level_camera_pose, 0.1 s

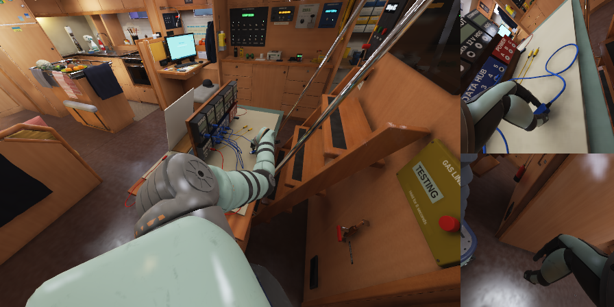R 263 877 -328, 0 100 0, 79 0 61, 13, tips 13 22 105, 13 57 105, 6 37 62. L 117 611 663, -5 100 -2, 36 0 -93, 3, tips 13 -28 103, 14 -52 104, 5 -37 53. Base. Head 62 42. Camera 1468, -3 68 73, 100 4 0
R566719168500600500579500561013t500500500i500500500m500500500 L529653416495600498536500407003t500500500i500500500m500500500 B500500500 E500500

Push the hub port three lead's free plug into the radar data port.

Rt500499500 L525652419495600499517500401000t501488496i501512496
